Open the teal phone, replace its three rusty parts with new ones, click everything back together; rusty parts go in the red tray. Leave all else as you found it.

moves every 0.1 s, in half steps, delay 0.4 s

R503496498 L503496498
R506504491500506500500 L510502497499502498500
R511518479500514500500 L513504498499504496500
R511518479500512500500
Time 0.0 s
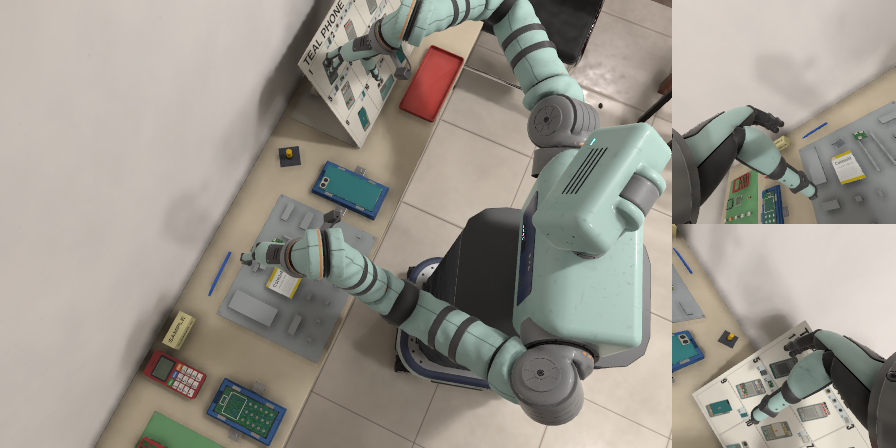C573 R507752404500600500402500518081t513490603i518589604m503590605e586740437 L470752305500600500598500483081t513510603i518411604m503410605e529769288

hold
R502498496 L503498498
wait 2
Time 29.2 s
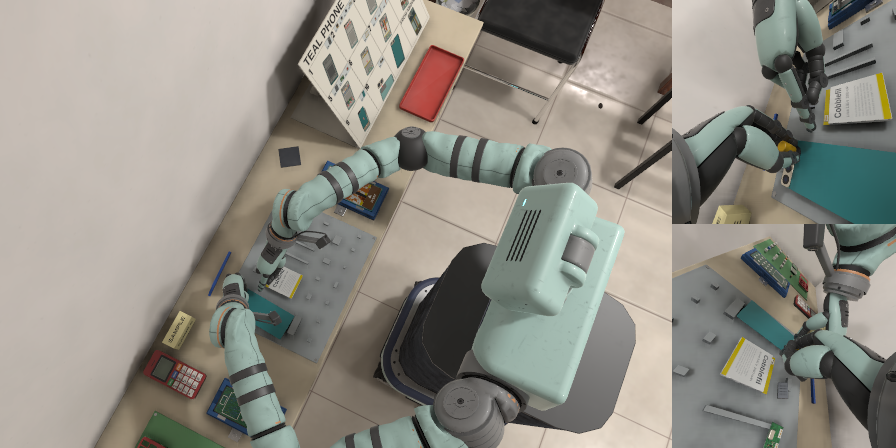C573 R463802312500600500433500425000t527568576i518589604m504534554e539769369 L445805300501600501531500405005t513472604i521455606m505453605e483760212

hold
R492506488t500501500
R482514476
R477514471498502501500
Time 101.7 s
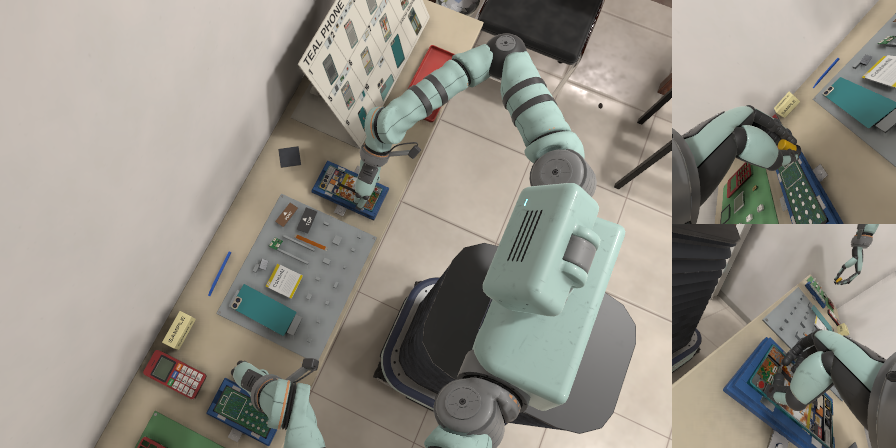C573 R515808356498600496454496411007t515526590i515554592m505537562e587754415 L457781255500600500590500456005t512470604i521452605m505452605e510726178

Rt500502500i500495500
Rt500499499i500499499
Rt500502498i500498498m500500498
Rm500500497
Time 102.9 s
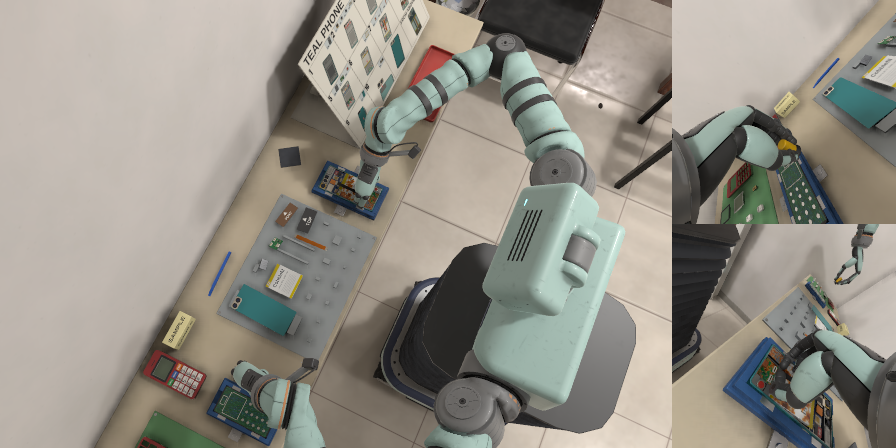C573 R515808356498600496454496411000t515529590i516547592m505537558e587754415 L457781255499600500590500456005t512470604i521452605m505452605e510726178

R502482499
R502478499m500501498
R502482499
hold
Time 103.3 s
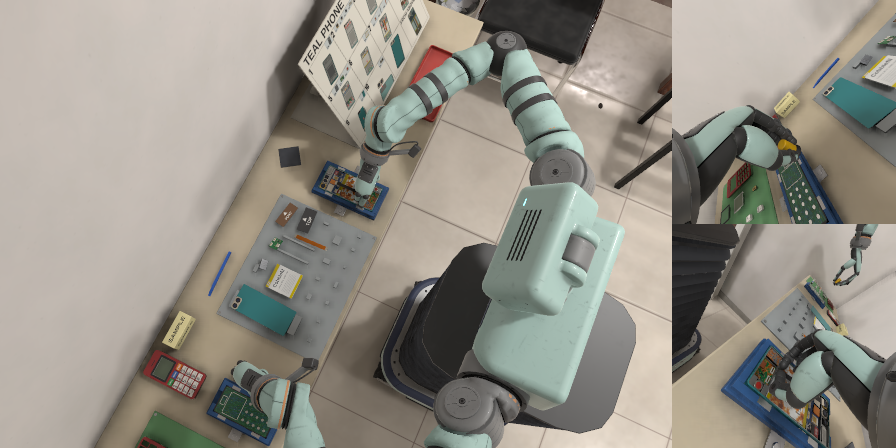C573 R515806357498600496454496411000t515530590i516547592m505537555e587752415 L457782255500600500590500456005t512470604i521452605m505452605e510726178

hold
hold
R492482488499500498500
R479468470496502497500
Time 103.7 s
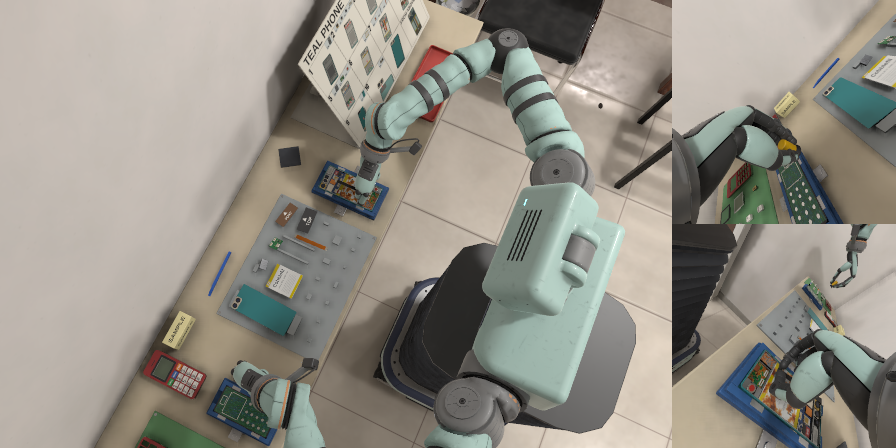C573 R515803356498600496454496411000t515530590i516547592m505538553e587750415 L457781255499600500590500456005t512470604i521452605m505452605e510726178

R462474449496502497500
R448488434496502497500
R442496426496504497500
R439496425496504497500
R441496424496502497500
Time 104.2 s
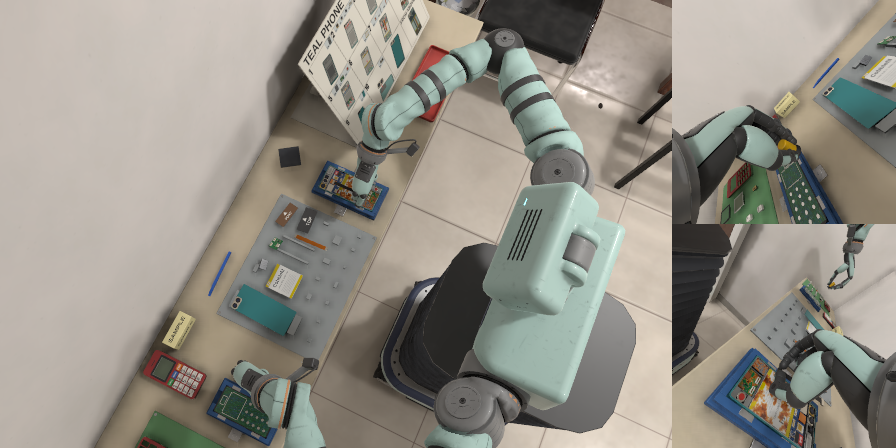C573 R512800353499600495453495412000t515530590i516547592m505538553e584750414 L457781255499600500590500456005t512470604i521452605m505452605e510726178

R444498425496502497500
R448504434496504497500 L502496499502500499500
R456512446497504499500
R471524463
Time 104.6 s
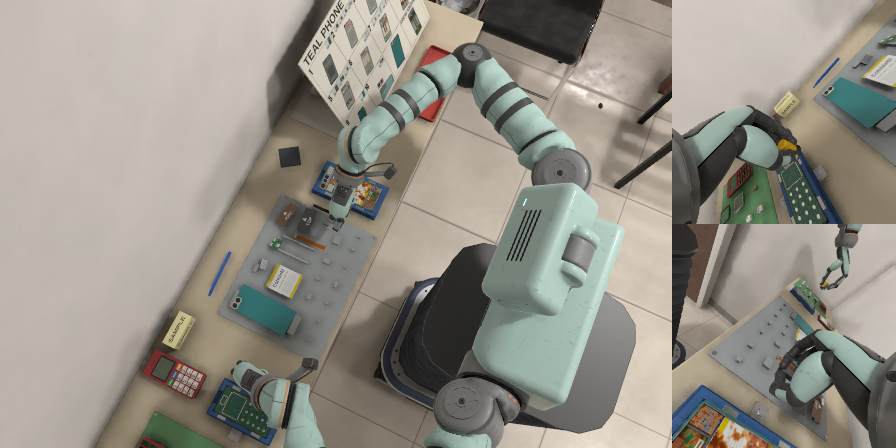C573 R499799338502600493451495413000t515530590i516547592m505538553e566752406 L457782255500600500590500456005t512470604i521452605m505452605e510726178

R486534480 L505496502
R495538494e493522486
R499536498e497520490
R503522501
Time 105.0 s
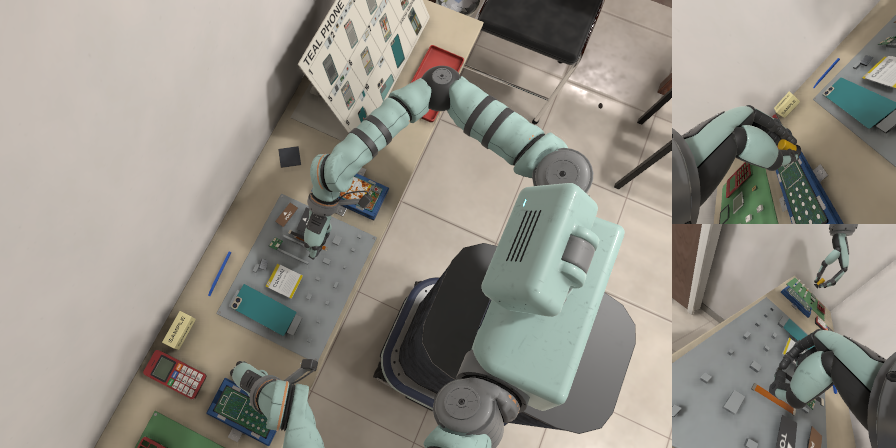C573 R487800323505599491450494414000t515530590i516547592m505538553e552754395 L457782255500600500590500456005t512470604i521452605m505452605e510726178

hold
R503498501
hold
hold
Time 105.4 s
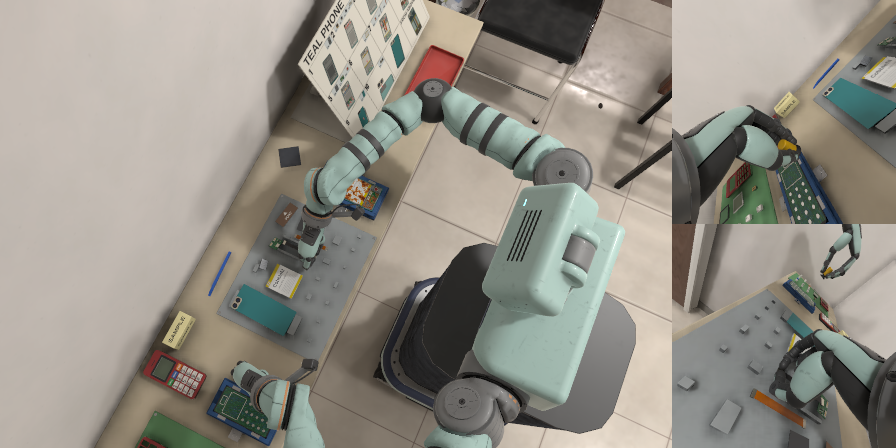C573 R485809320505599490450494414000t515530590i516547592m505538553e550758391 L457781255500600500590500456005t512470604i521452605m505452605e510725178

R504502500
R504506500
R503504501499500498500
R503502501
hold
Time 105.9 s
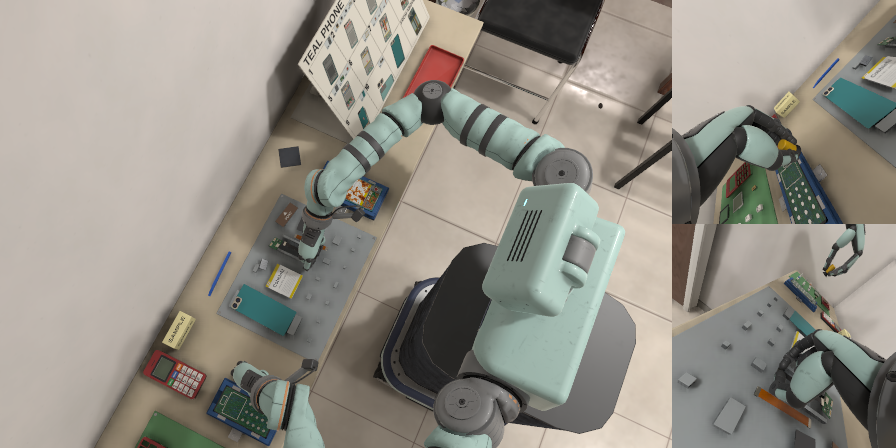C573 R485810320504599490449494414000t515530590i516547592m505538553e550759391 L457781255500600500590500456005t512470604i521452605m505452605e510725178

hold
hold
Rt500502499i500498498
Rt501500500i500499500
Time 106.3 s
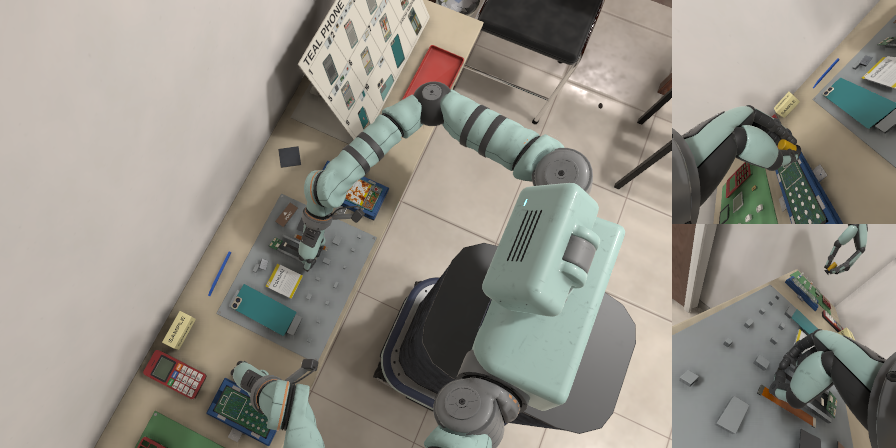C573 R485812320505599490449494414000t515530590i516547592m505538553e550760391 L457781255500600500590500456005t512470604i521452605m505452605e510725178

Rt500499500i500501500
Rt500498500i500502500
Rt500497500i500504500
Rt499496500i499507500m500499504
Ri499505500m500500505
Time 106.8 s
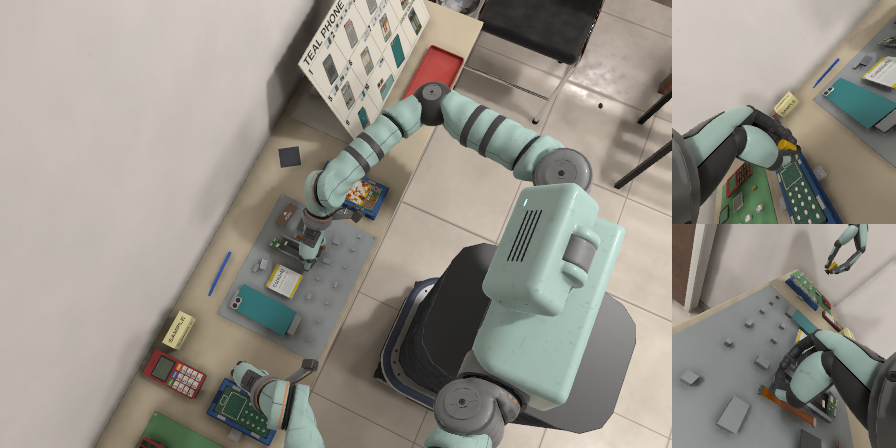C573 R485812320505599490449494414000t515530590i516547592m505538553e550760391 L457781255500600500590500456005t512470604i521452605m505452605e510725178

Rm500500505
Rt500499500m500500505
Rm500499504
hold
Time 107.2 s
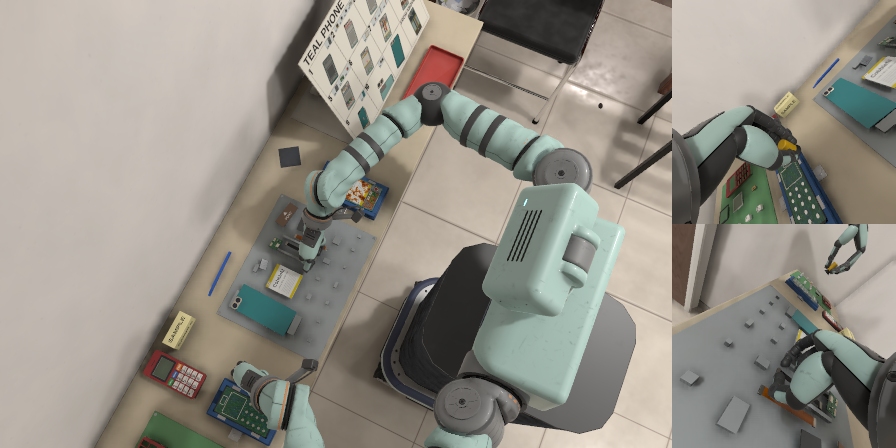C573 R485812320505599490449494414006t515526590i515552592m505537555e550760391 L457781255500600500590500456005t512470604i521452605m505452605e510725178

Rm500500502
hold
hold
R503494501
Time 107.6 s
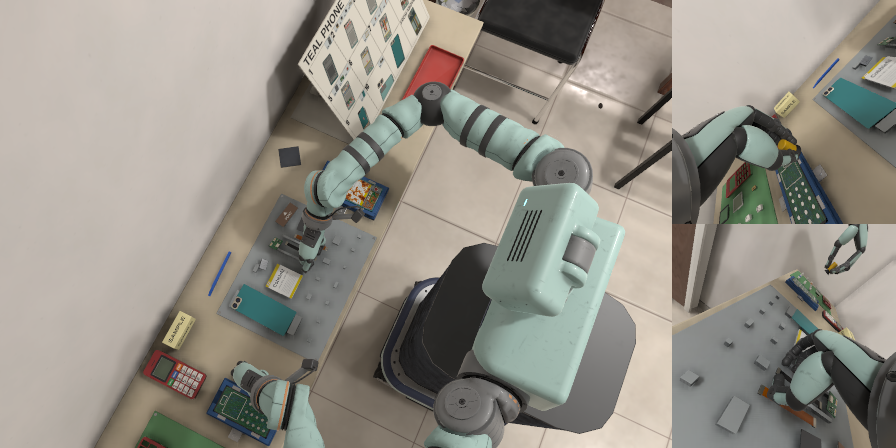C573 R485812320505599490449494414007t514525590i515554592m505536561e550760391 L457781255500600500590500456005t512470604i521452605m505452605e510725178

R503488501
R503484501
R503482501
R503486501
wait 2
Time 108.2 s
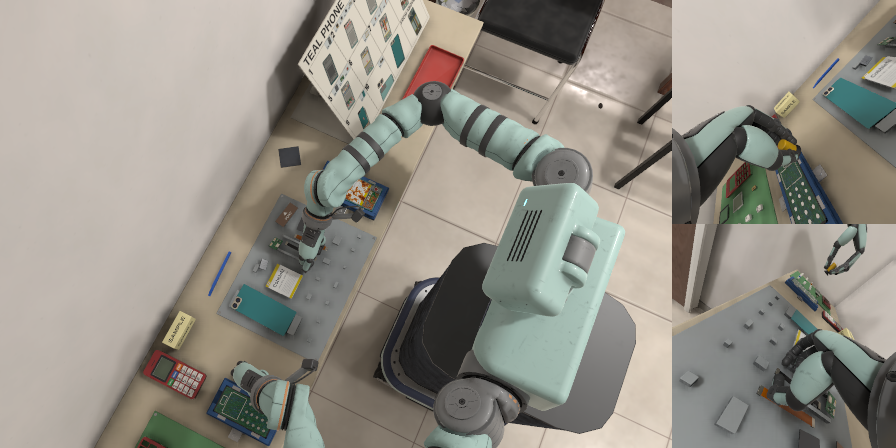C573 R485811320505599490449494414008t514525590i515554592m505537562e550760391 L457781255500600500590500456005t512470604i521452605m505452605e510725178

hold
R504472503501500502500t500501500i500498499
R508448512500500504500t501506498i501494497m500500498
R517452541501498506500t500502499i500497499m500500499 L503496501
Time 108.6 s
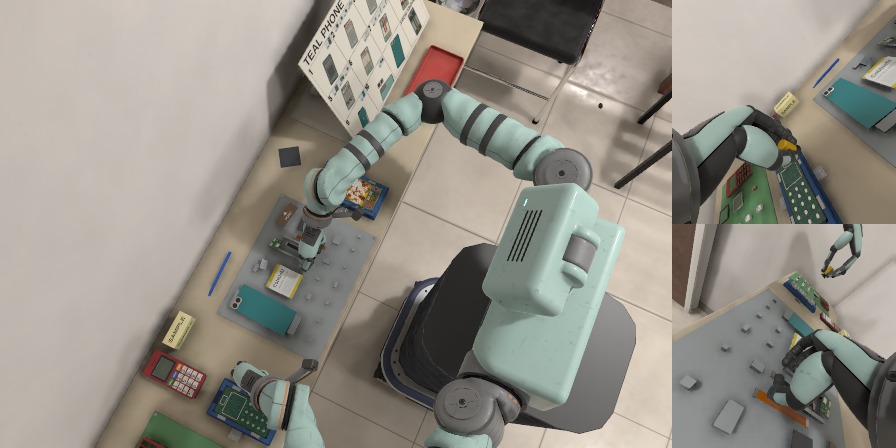C573 R485809320505599490449494414008t514525590i515554592m505537562e550759391 L457781255500600500590500456005t512470604i521452605m505452605e510725178

R528468568501496506500t501507497i501494497m500500498
R534482586500496504500t499498502i499503502m500500501
R534494590502498504500
R534498590502498504500t499496502i499504502
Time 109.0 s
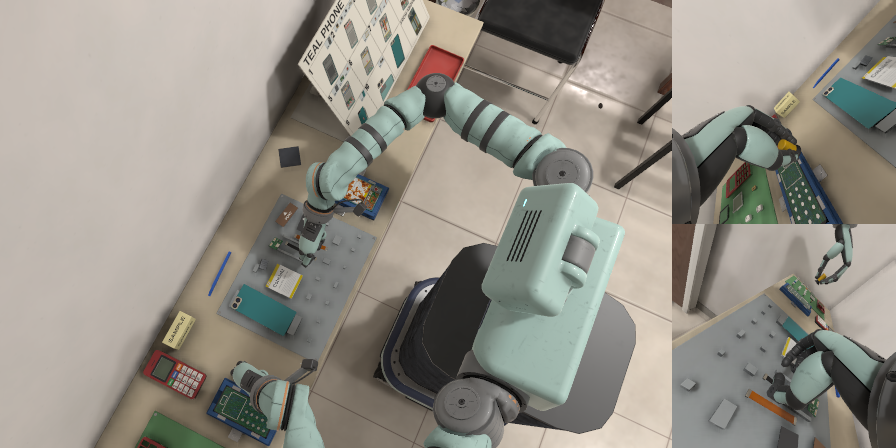C573 R486802323503599490450493414003t515528589i515550590m505537562e551755393 L457782255500600500590500456005t512470604i521452605m505452605e510725178

R533498588502498504500e558498539
R532502580502496504500t500499500e552498530
R527508569502498504500e544504523
R519520549e530512512
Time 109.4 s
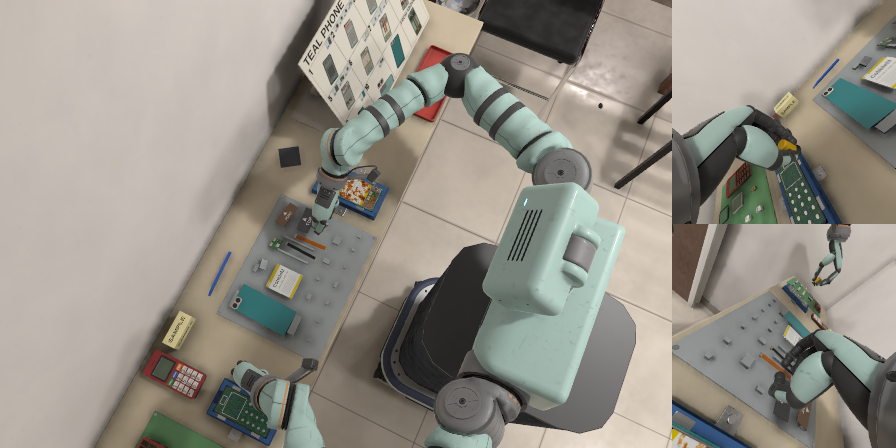C573 R492799341499600491452492413004t514527591i515552592m506537562e562754404 L457781255500600500590500456005t512470604i521452605m505452605e510725178

R510528526e512516503
R504518509
hold
hold
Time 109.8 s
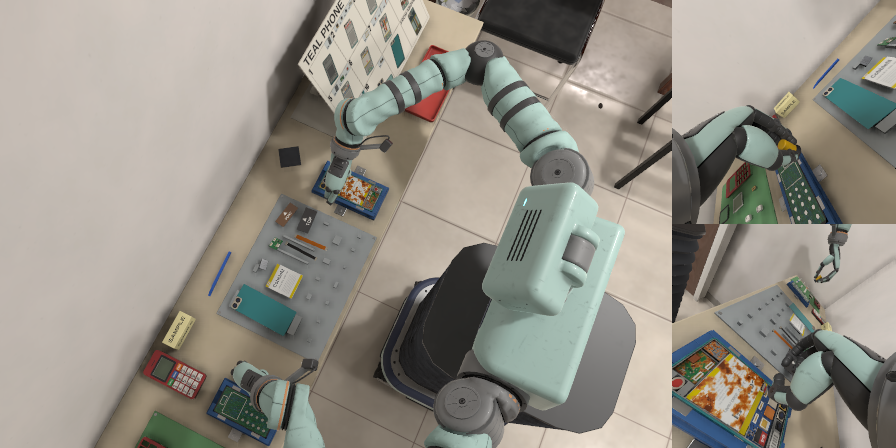C573 R499801358496600492453491412006t514526591i515552592m505537562e575754411 L457781255500600500590500456005t512470604i521452605m505452605e510726178

hold
hold
hold
R502504499504500500500
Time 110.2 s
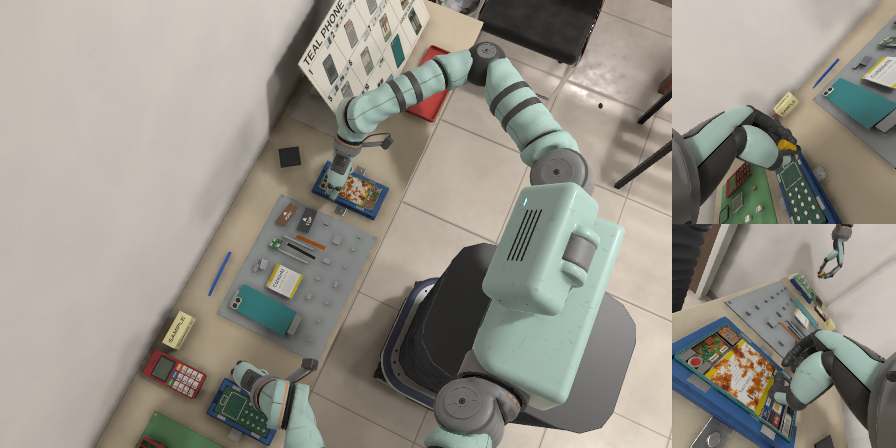C573 R499805360496600492453491412006t514526591i515552592m505537562e577756411 L457782255500600500590500456005t512470604i521452605m505452605e510725178

R503508496506502499500
R503508496
R502508499502500499500
hold
R503500501
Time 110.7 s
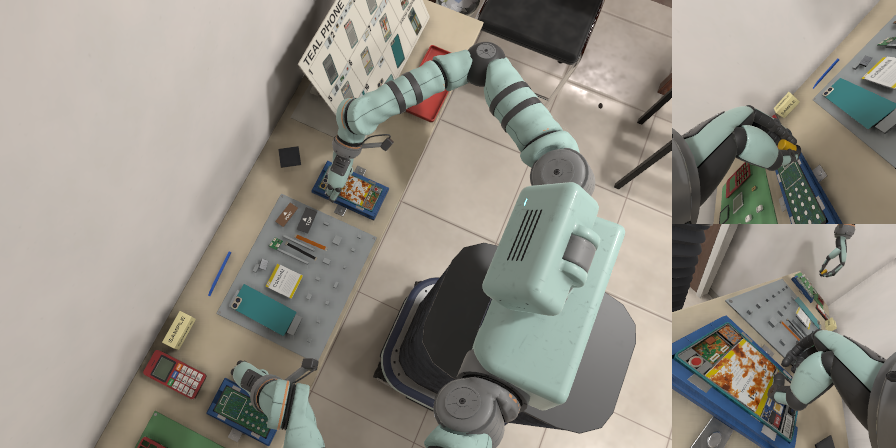C573 R499806360497600494453493412006t514526591i515552592m505537562e577756411 L457781255500600500590500456005t512470604i521452605m505452605e510725178

hold
hold
Rt500503500i500497500
Rt500505500i500495500
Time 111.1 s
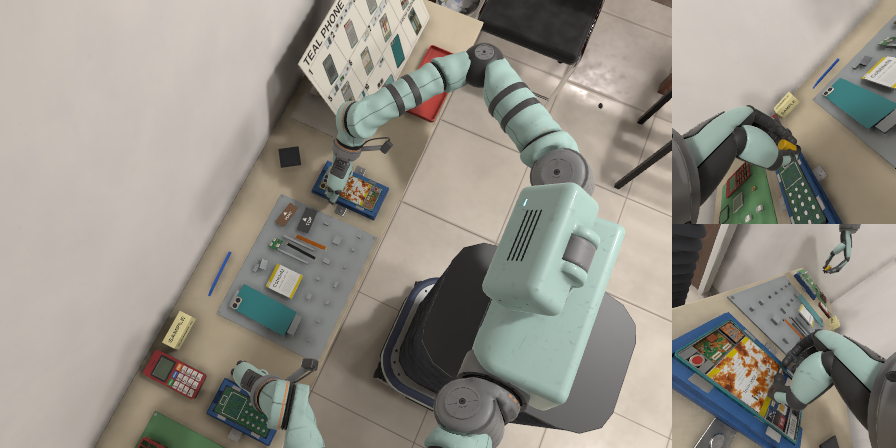C573 R499807359497600496453495412006t514526591i515552592m505537562e576756411 L457781255500600500590500456005t512470604i521452605m505452605e510725178

R502498499
Ri500500499
Rt500499500i500499499
Rt501501498i501496498m500500499
Rt501502498i501495498m500500497
hold
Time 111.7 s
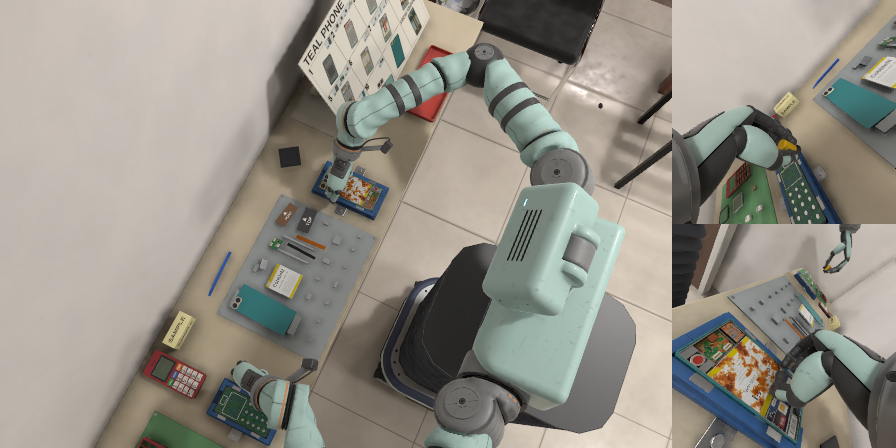C573 R499807359497600496453495412001t514530591i515550592m506537562e576756411 L457781255500600500590500456005t512470604i521452605m505452605e510725178

Rm500500497
Rm500500497
hold
Rm500500497
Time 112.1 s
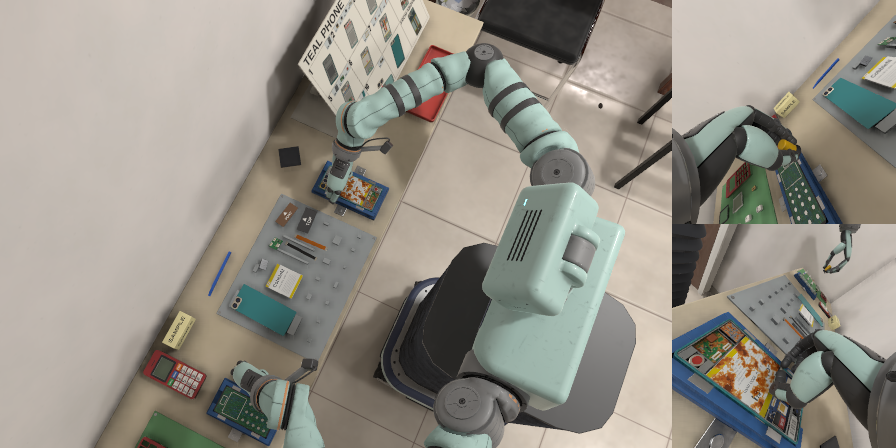C573 R499807359497600496453495412001t515530590i515549591m506537561e576757411 L457782255500600500590500456005t512470604i521452605m505452605e510725178

hold
Rm500500498
R503494501m500501498
R503492501
R504488500
R504484500
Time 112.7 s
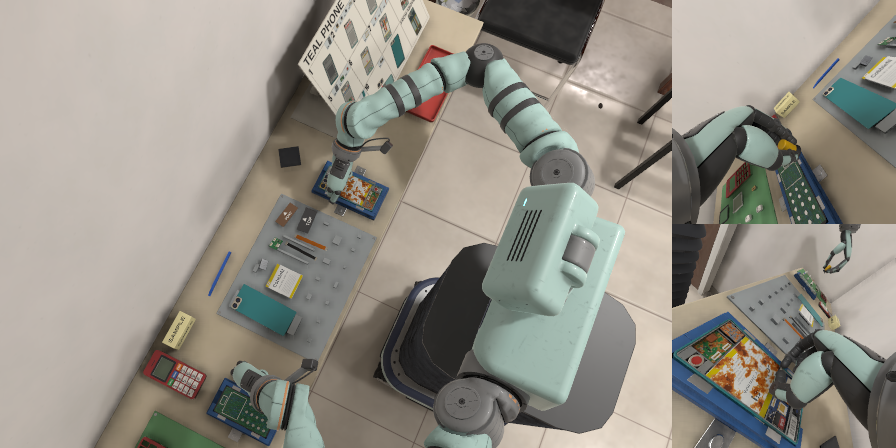C573 R499807359497600496453495412001t515530590i515549591m506537556e576757411 L457782255500600500590500456005t512470604i521452605m505452605e510725178

R503482501i500496499
R503482501t500501500i500498500
Rt500499502i500501502m500499508
Rt499502502i500497501m500499509
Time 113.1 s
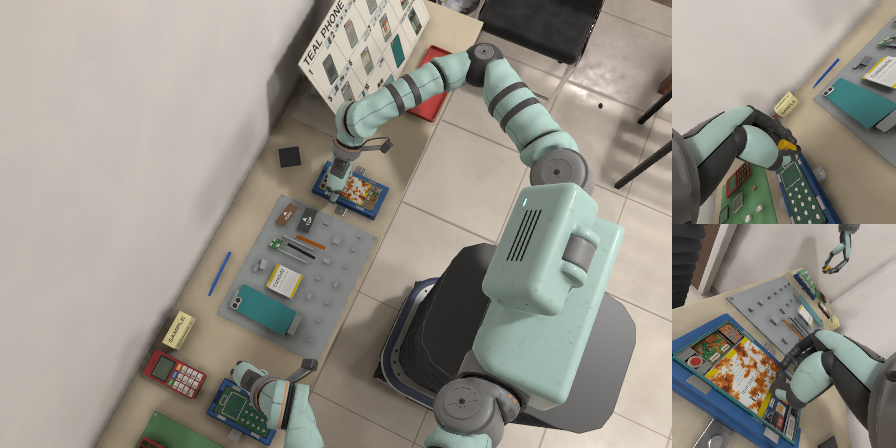C573 R499806359497600496453495412000t515531589i515548591m506538554e576756411 L457782255500600500590500456005t512470604i521452605m505452605e510725178

R502496499t499503502
Rt499504500
Rt500500499i500499500
Rt501502498i501497498m500500499
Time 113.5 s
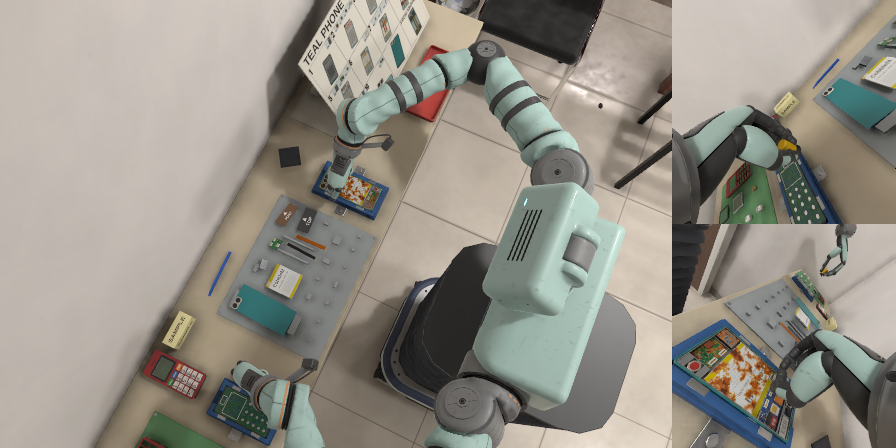C573 R499804359497600496453495412000t515532589i516545591m506537555e576754411 L457781255500600500590500456005t512470604i521452605m505452605e510725178

Rm500500497
R506492504500504500500t501503499 L507498510
R517480512500514500500i500498499m500500497 L521502534
R527472518502522499500m500500498 L535506559
R534478524501530497500m500500498 L544508579
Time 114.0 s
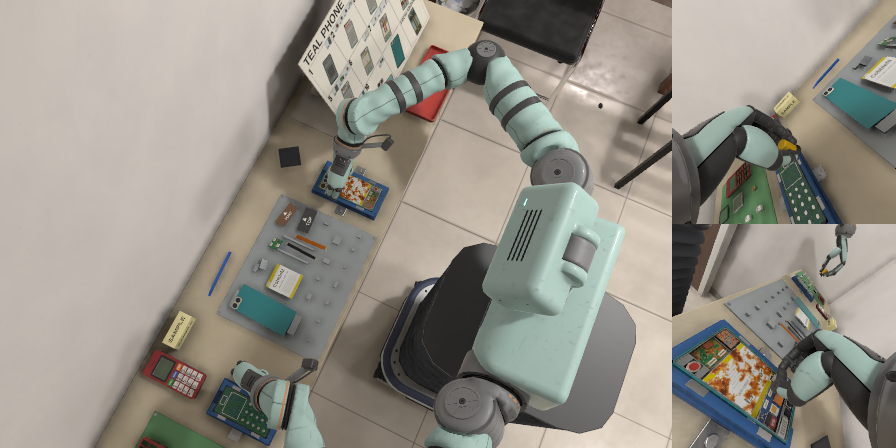C573 R499803359497600496453495412000t514533590i516543591m506537562e576754411 L457781255500600500590500456005t512470604i521452605m505452605e510725178

R539486526499534498500 L550508589
R544488528499536498500 L551510593
R550488529501536497500 L551512593
R552490530501534497500t500502499 L551512593
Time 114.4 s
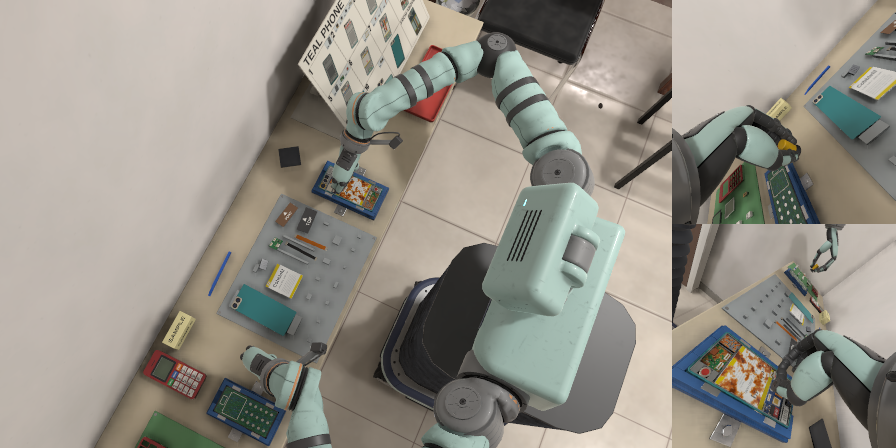C573 R503799362497600497442496419000t515534590i516543591m506537558e581751413 L462783264500600500590500456005t512470604i521452605m505452605e505729181

R552490530501534497500 L550510591
R552490530501536497500i500499499 L550510591
R552490530501536497500 L550510591
R552490530501534497500t500501499 L552510590
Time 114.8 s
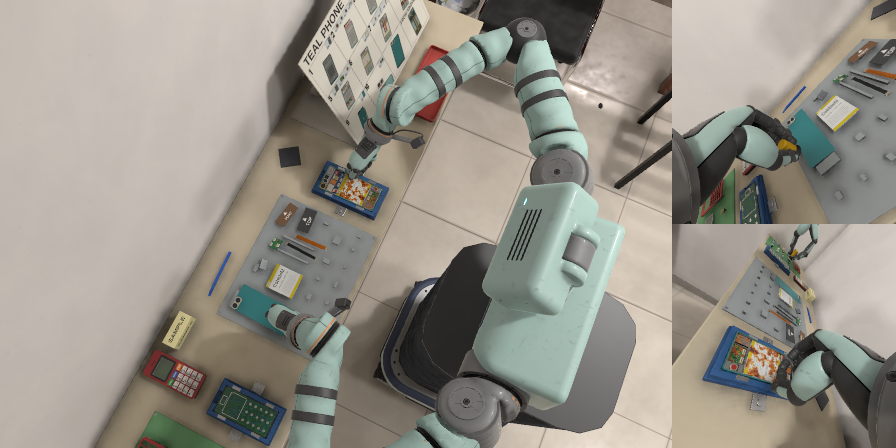C573 R513798369498600498422497438000t515534590i516543591m506537558e594744417 L473786285500600500590500456005t512470604i521452605m505452605e489738196

R549490528501532497500 L551512588
R540490523502528499500 L550512589
R529492515502520499500 L550510589
L550510589
